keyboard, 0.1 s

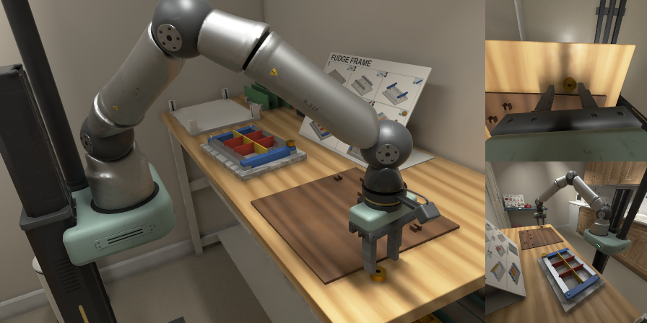R 192 473 546, 0 100 0, -87 0 -49, 46. Camera 513, -5 42 91, 99 12 0

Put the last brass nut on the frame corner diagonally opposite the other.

-
